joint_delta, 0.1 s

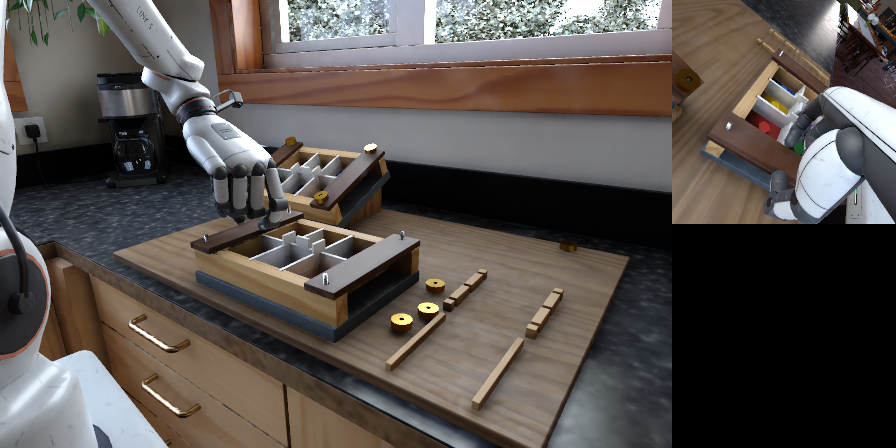R joints -44 17 104 -60 102 106, 468 229 82, 1 0 -100, 11 -99 0, 24, tips 23 35 155, 24 97 157, 9 64 89, -15 61 79, -31 59 72. Torso joints 520. Base. Camera 76 -392 334, 65 68 -33, 72 -70 -3

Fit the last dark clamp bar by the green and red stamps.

R500500500500499500502t500498500i500501500m500500500r500501500l501499501 B500500500
